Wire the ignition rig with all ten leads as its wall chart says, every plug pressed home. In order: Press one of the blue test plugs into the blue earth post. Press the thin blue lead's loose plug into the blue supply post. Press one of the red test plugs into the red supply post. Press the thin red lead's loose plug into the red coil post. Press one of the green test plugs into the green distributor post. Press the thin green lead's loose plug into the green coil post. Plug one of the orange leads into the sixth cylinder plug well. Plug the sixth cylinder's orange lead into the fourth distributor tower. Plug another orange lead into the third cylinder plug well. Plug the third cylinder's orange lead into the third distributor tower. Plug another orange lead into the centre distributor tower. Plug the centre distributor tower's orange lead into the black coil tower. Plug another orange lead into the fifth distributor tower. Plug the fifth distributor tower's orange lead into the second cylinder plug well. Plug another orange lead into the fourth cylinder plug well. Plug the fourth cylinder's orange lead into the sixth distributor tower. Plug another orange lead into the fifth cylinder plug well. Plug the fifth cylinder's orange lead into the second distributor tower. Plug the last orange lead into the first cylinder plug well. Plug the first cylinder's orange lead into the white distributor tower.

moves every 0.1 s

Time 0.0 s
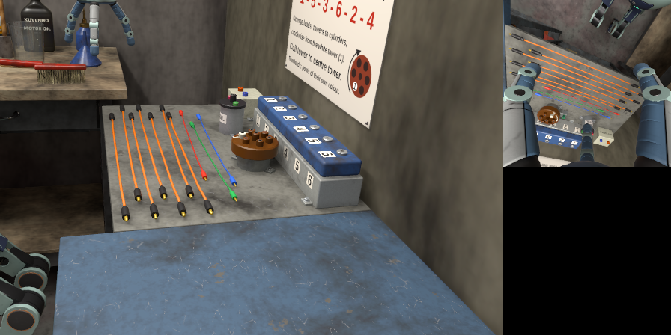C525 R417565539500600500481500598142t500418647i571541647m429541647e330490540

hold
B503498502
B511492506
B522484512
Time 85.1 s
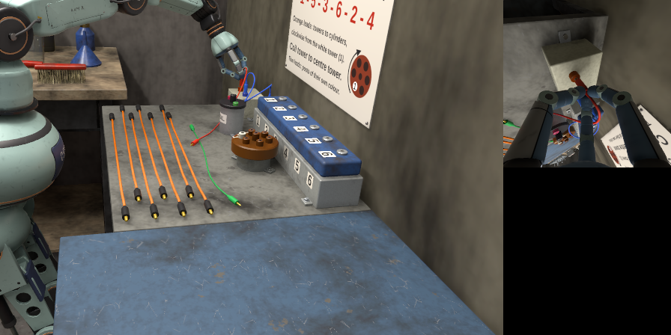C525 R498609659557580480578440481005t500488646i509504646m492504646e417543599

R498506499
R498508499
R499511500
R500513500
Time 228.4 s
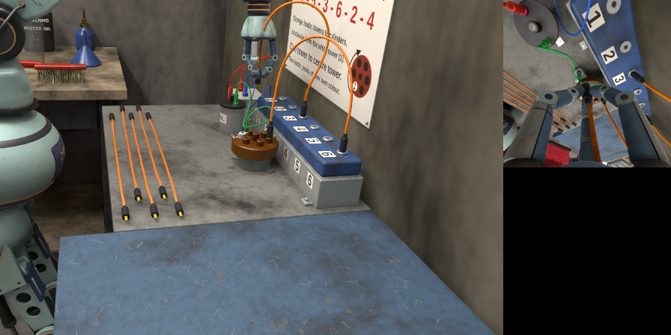C525 R512586580508599486573485433011t500487647i511507646m488507647e431499552

R507495483
R505498488
R503500493
hold
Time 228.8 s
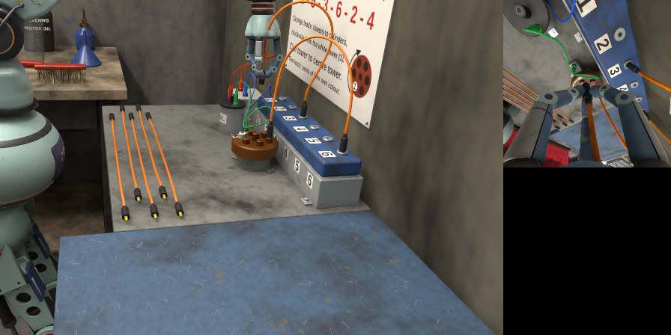C525 R514584574508599486573485433011t500487647i511507646m488507647e431499549

hold
hold
hold
hold
R502501492
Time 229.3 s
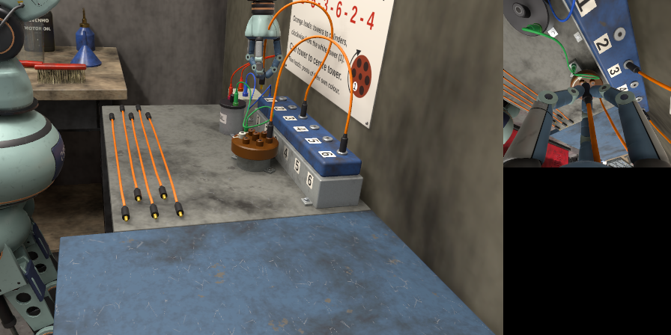C525 R514584574508599486573484433011t500487647i511507646m488507647e431499549

R504503483
R506506476
R507509472
R506514472
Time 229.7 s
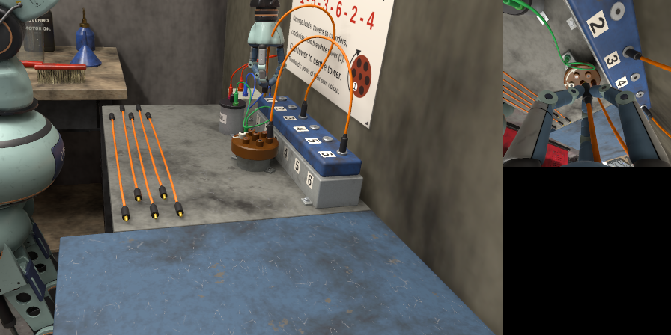C525 R516587565508599486573485433011t500487647i511507646m488507647e433498545

R506519475
R505525480
R504528487
R502525493
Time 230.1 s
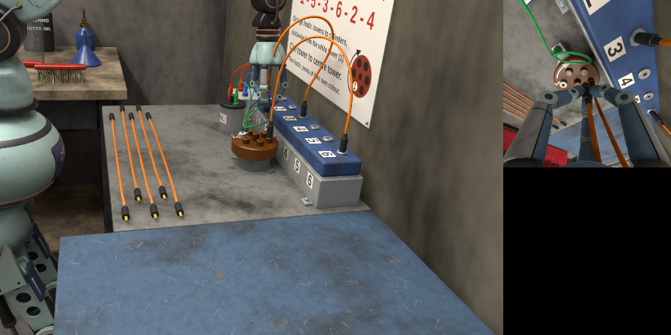C525 R519599555508599486573485433011t500487647i511507646m488507647e436501542

R501520497
R500514499
R500508501
R500504501
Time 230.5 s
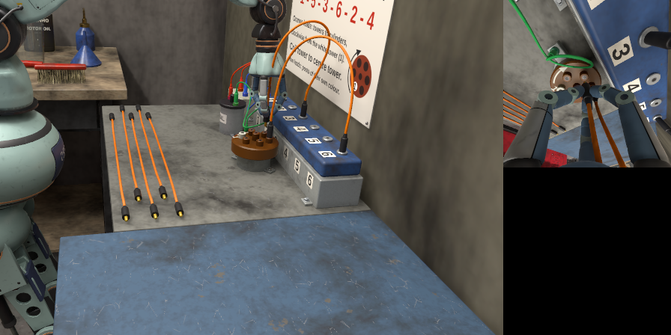C525 R519604555508599486573485433011t500487647i511507646m488507647e438503542

hold
hold
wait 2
R500503500
R500506501
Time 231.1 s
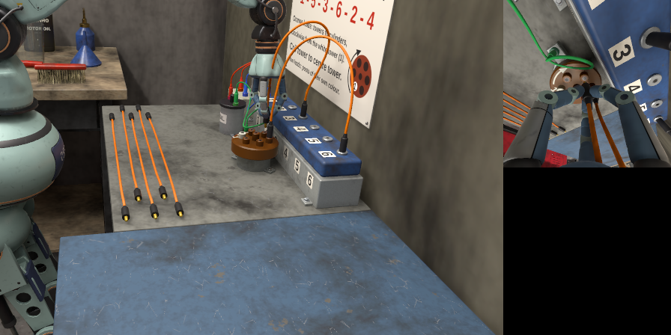C525 R519605555508599486573485433011t500487647i511507646m488507647e438503542

R500507501
R500506501
R500505500
R500504500
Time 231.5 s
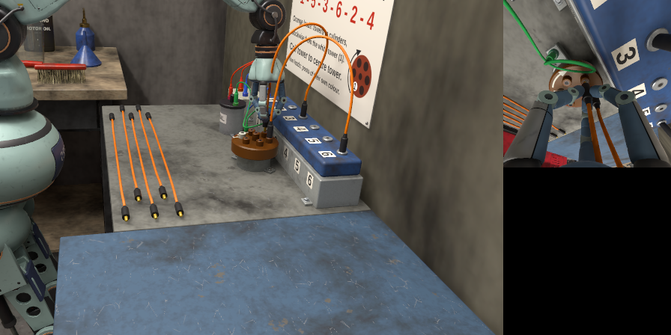C525 R519607555508599486573485433011t500487647i511507646m488507647e439505542

R500504500
R500504500
hold
R500502500
Rt500512494i487492492m515491491
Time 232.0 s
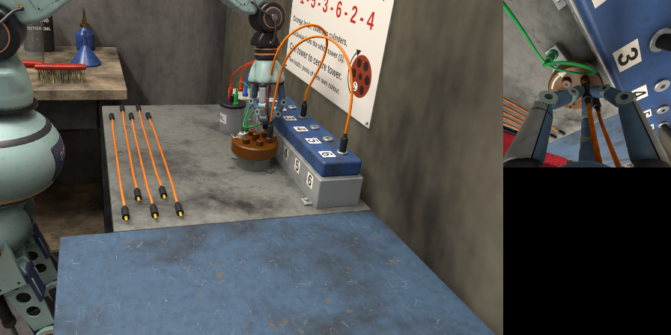C525 R519609555509599486573484433011t500487646i511507646m488507647e439505543

Rt500513494i485491491m517490490
Rt500516491i481489487m521488486
R500504500t500520488i477486483m525485481
R500507500t500521488i476486482m526484481
R500509500
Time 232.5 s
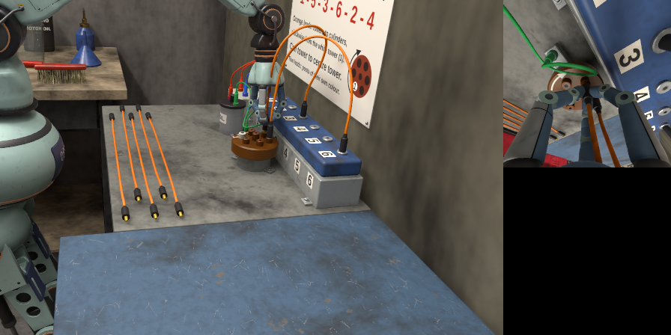C525 R519610555509599486573484433010t500488646i511506645m489507646e439506543

R500509500
R500511501
R500513501499500501500
R500511500
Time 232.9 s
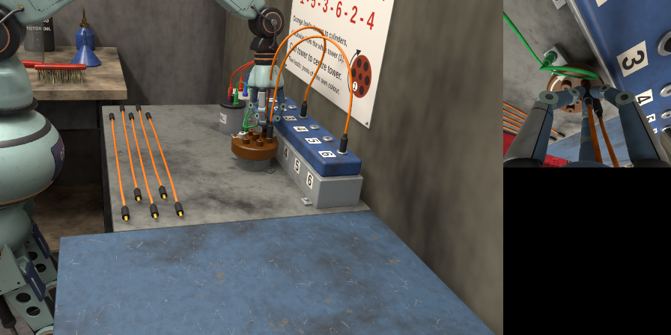C525 R518612555508599486573484433009t500488646i510507645m489507646e440507543

R500509500
hold
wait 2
R500505500t500510495i487492493m514491492
R500502500t500499500i499500500m501500500
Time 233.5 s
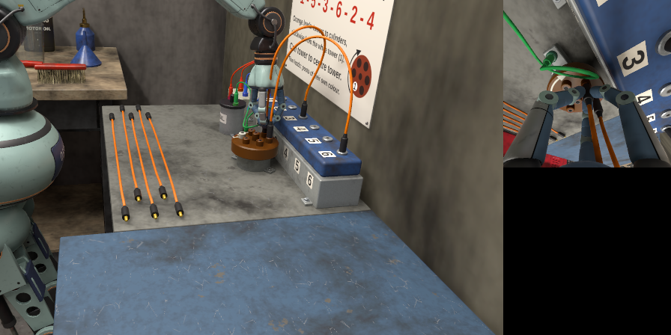C525 R518612555508599485573484433010t500488646i511507645m488508646e440507543

R500502500t500498500i502501500m498501500
R500502500t500496500i503502500m497502500
Rt500493500i506503500m494503500
Rt500492501i507503501m494503500
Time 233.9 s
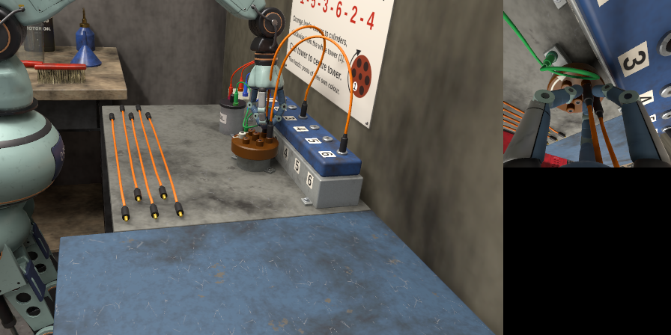C525 R518612556508599485573484433018t500484646i514509646m485510647e440507543

Rt500495501i505502501m496501500
Ri502500501
hold
hold
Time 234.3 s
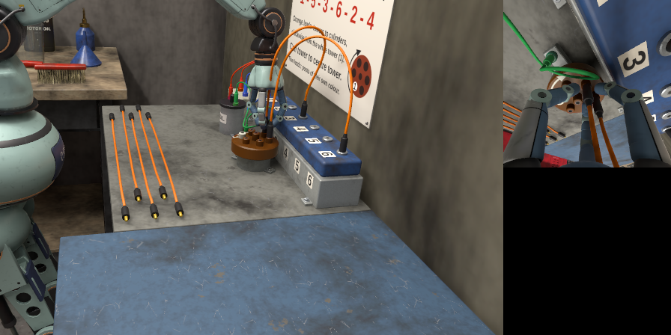C525 R518612555508599485573484433027t500479647i519511647m481511647e440507543

hold
hold
R498494503500498501500t500501500i499500500m501499500
R496487506499496502500
R492480509498493503500
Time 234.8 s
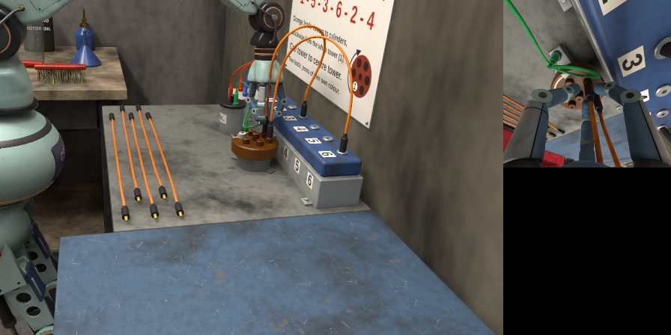C525 R517608557507599485576485436026t500480647i518511647m482510647e439506544

R487476511497491505500
R482474510496488507500
R479477508495485508500
R476483504495484508500
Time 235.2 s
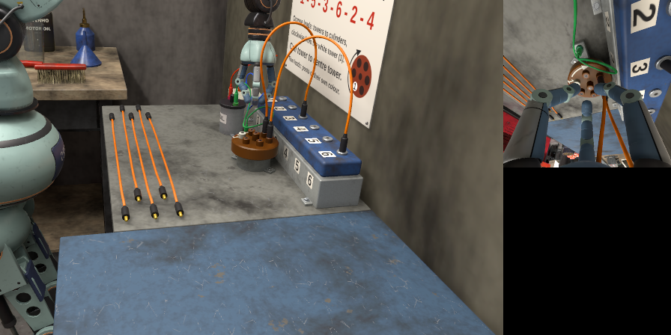C525 R509598561501598480588490454025t500480647i518511647m482510647e434501546

R474490500495484509500
R474496496495484509500
R475501493495484509500
R475504490495484509500
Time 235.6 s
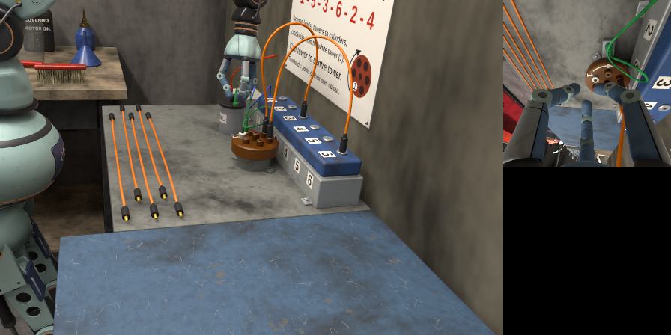C525 R497596559494596472597500477025t500480647i518511647m482510647e430496547

R475505488495484509500
R477504486494484509500
R479504484494484509500
R480504482495484508500
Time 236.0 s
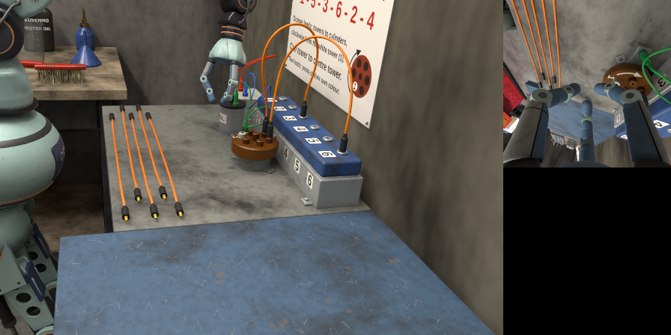C525 R487598552490592462599512502025t500480647i518511647m482510647e427493547

R481504481495484508500
R482504480495484509500
R483504479495484509500
R484504477494485508500
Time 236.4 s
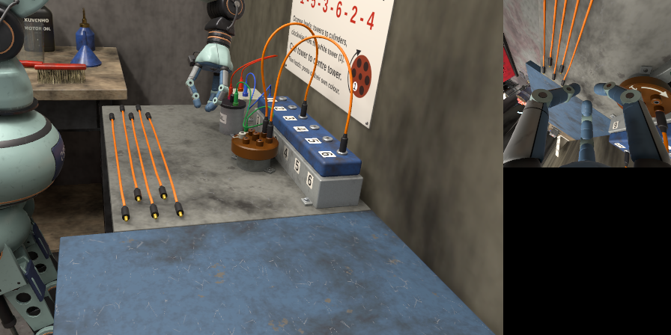C525 R479600543489588453594525524025t500480647i518511647m482510647e424490546

R485503476494484508500
R486503476495484509500
R486503475495484509500
R488504474495484508500
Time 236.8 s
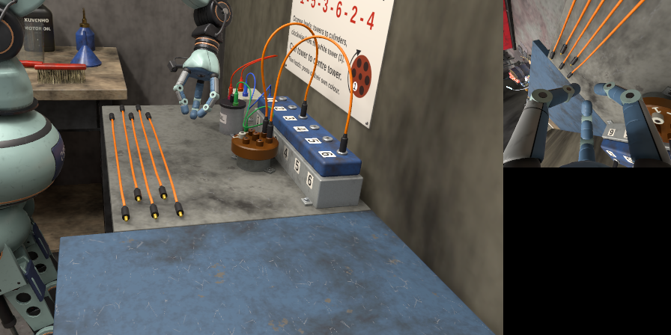C525 R473601532491582444581539544025t500480647i518511647m482510647e422487544

R489504475495484508500
R490504475494484508500
R491505474494484508500
R493505474494484509500
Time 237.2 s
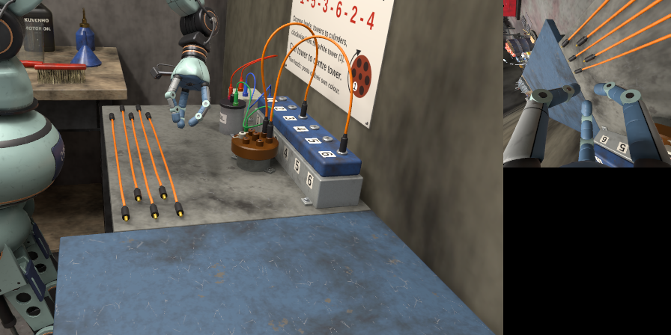C525 R469603520496577436562552558025t500480647i518511647m482510647e420486542

R495506475495484509500
R497507475495484508500
R498508474495484508500
R500508474495484508500
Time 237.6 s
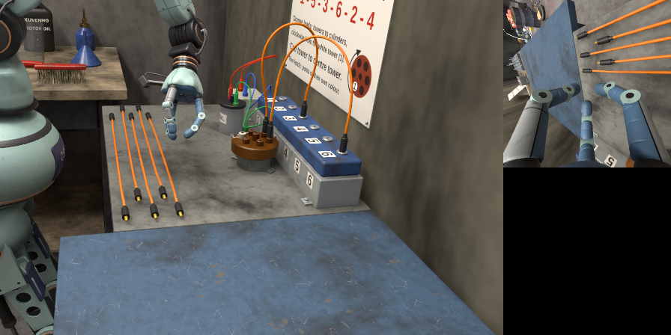C525 R468606509502572430539563567025t500480647i518511647m482510647e421486539

R503509474494484508500
R505511474494484508500
R506513474495484508500
R506516475495484508500
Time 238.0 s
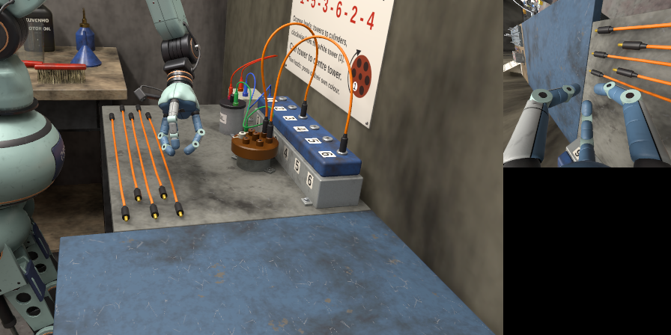C525 R470610498510568427517571568025t500480647i518511647m482510647e426489536

R506520476495484508500
R506526478495483508500
R506530481495484507500
R504531485496487506500
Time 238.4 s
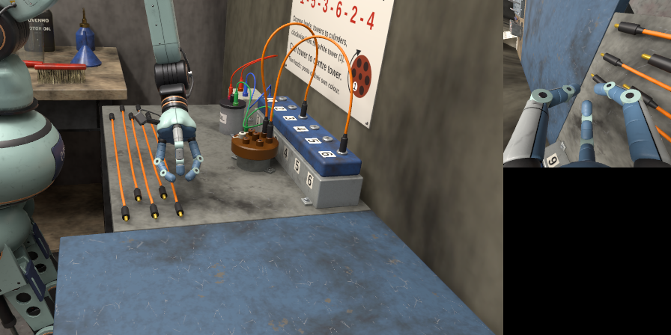C525 R472623487521564426489577563025t500480647i518511647m482510647e435497532

R503528490497491505500
R501521495498494503500
R500513498499496501500
R500506499
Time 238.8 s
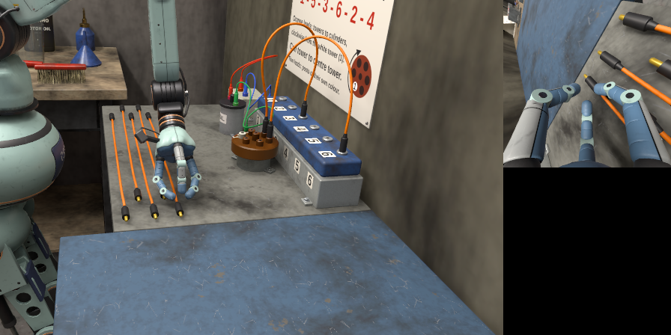C525 R473631485524563426480578560025t500480647i518511647m482510647e441505530

hold
hold
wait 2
R499502496500501500500
R499504492
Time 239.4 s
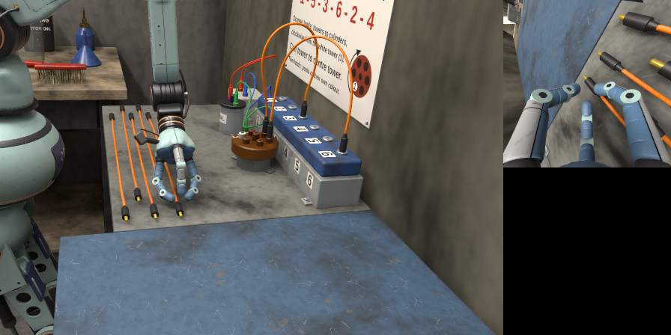C525 R473632484524563426481578560025t500480647i518511647m482510647e442506530

R500508491500501500500
R500511493500501500500
R500510496
R500508499
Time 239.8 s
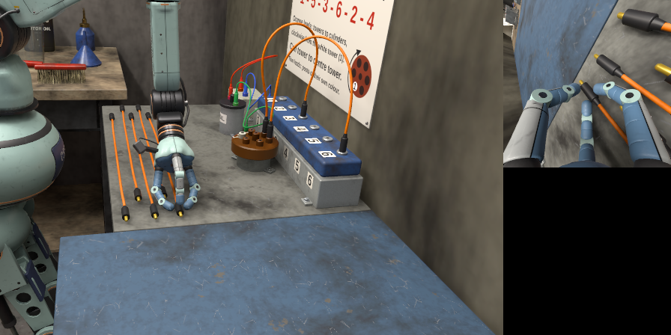C525 R473636482523563426481578560024t500480647i517509646m482509646e444509528

R500505500
R500504499m500503501
Rt500506500i496501501m505501501
hold
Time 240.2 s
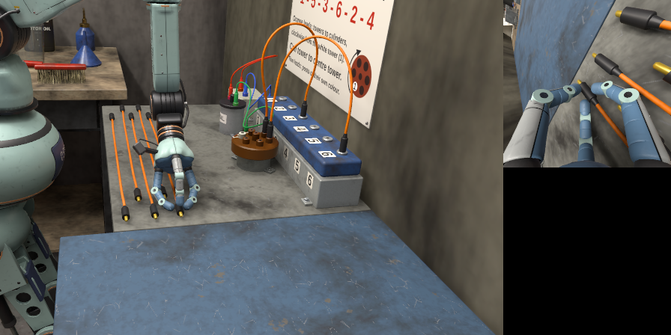C525 R473636482523563426481578560021t500481647i517506646m483506646e445510528

Rt500506500i496501501m505501501
Rt500502499i497502500m504502499
Rt500505497i492499497m508499496
Rt500509495i487496493m514496493
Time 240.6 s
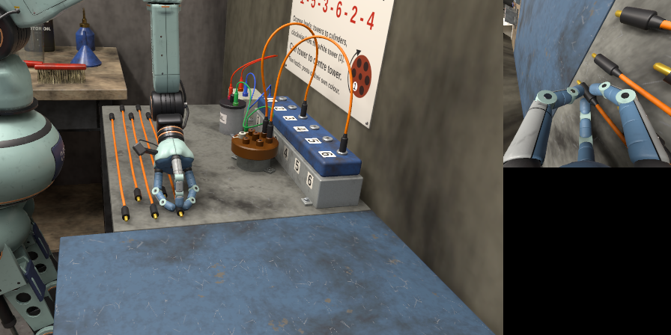C525 R472636482523563426481578560012t500487646i514504646m486504646e445510528

Rt500511495i485495492m515495492
Rt500510495i485495492m515495492
Rt500509495m515495492
Ri485495492
hold
R500498500t500508496
R500494500
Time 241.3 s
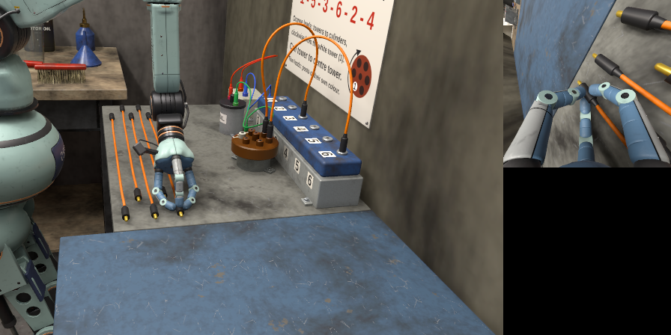C525 R473636481523563426481578560010t500489645i513504645m487504645e445510528

R500488500m516495492
R500481500
R499483500
R499491500t500507496
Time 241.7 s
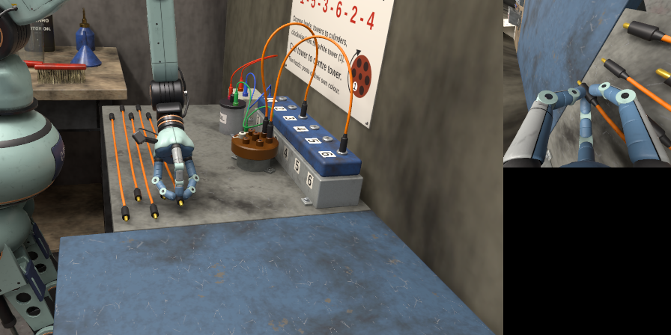C525 R473630482523563426481578560010t500489645i513504645m487505645e441504528

R500498500
hold
Ri484495491
hold
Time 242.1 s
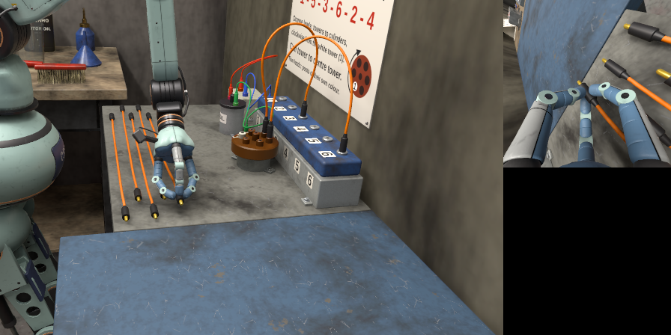C525 R473629482523563426481578560010t500489645i513504645m487505645e441504528

R500499500
R500493500501501500500m516494491
R500486500503502499500i484495492
R500477501506503499500
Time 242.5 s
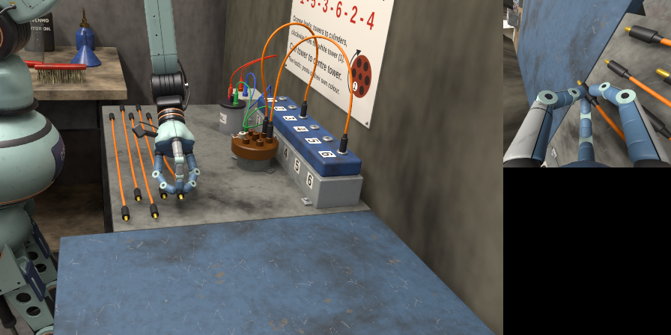C525 R473625482522565427483576563010t500489645i513504645m487505645e438500527

R501469502508505498500
R502462504511506497500
R503459506514507497500t500506497m516495491
R505462509515508498500i484495491
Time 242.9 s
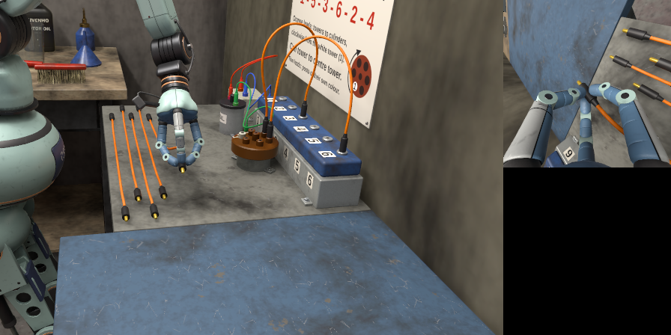C525 R474608484519576438493564577010t500489645i513505645m487505645e422485524

R507468512515508498500
R509476516515508497500
R510482519516509496500
R511486520516509496500
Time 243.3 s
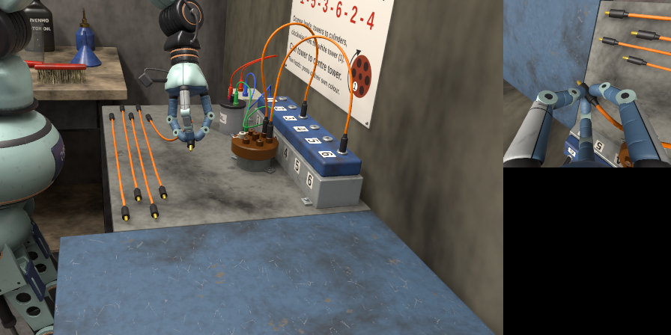C525 R478599492517588455507544589010t500489645i513504645m487505645e411477523

R512489520516508497500
R512492521516508497500
R512494523516508497500
R512496523516508496500
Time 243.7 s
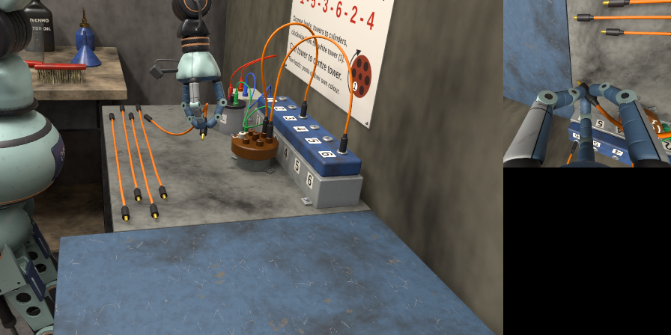C525 R483595502517595474520522595010t500489645i513504645m487505645e409476522

R512498523516508496500m517495491
R512499523516508497500i483496491
R512500523516509497500
R512500523516509496500
